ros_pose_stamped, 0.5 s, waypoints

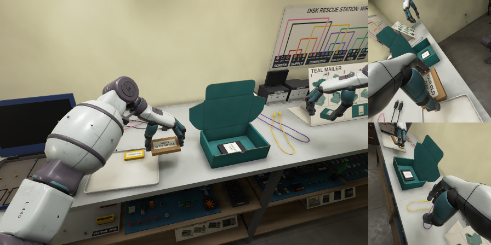R 702 -303 207, 0 -1 -100, 75 66 0, 44, tips 21 26 153, 30 90 154, 6 90 154. L 762 300 120, -1 1 -100, -5 100 1, 102, tips 21 3 154, 30 -120 155, 6 -120 155. Base. Camera 249 325 586, 80 -16 -58, -21 -98 -2
right_pose: {position: {x: 0.7020, y: -0.3026, z: 0.2066}, orientation: {x: 0.415, y: 0.910, z: -0.002, w: 0.002}}
right_gripper: {position: 0.0438}
right_thumb: {thumb_x: 0.0214, thumb_y: 0.0259, thumb_z: 0.1531}
right_index: {index_x: 0.0302, index_y: 0.0901, index_z: 0.1544}
right_middle: {middle_x: 0.0060, middle_y: 0.0900, middle_z: 0.1545}
left_pose: {position: {x: 0.7619, y: 0.3003, z: 0.1197}, orientation: {x: 0.027, y: -1.000, z: -0.005, w: 0.003}}
left_gripper: {position: 0.1025}
left_thumb: {thumb_x: 0.0212, thumb_y: 0.0029, thumb_z: 0.1535}
left_index: {index_x: 0.0300, index_y: -0.1197, index_z: 0.1553}
left_middle: {middle_x: 0.0059, middle_y: -0.1202, middle_z: 0.1548}
base: {forward: 0.0000, left: 0.0000, turn_left: 0.000}

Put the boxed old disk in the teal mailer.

right_pose: {position: {x: 0.7021, y: -0.3027, z: 0.2067}, orientation: {x: 0.415, y: 0.910, z: -0.002, w: 0.002}}
right_gripper: {position: 0.0435}
right_index: {index_x: 0.0302, index_y: 0.0899, index_z: 0.1544}
right_middle: {middle_x: 0.0062, middle_y: 0.0896, middle_z: 0.1545}
left_pose: {position: {x: 0.7685, y: 0.1006, z: 0.1247}, orientation: {x: 0.037, y: -0.999, z: 0.001, w: 0.002}}
left_gripper: {position: 0.0875}
left_thumb: {thumb_x: 0.0219, thumb_y: -0.0202, thumb_z: 0.1549}
left_index: {index_x: 0.0297, index_y: -0.1047, index_z: 0.1573}
left_middle: {middle_x: 0.0059, middle_y: -0.1124, middle_z: 0.1551}
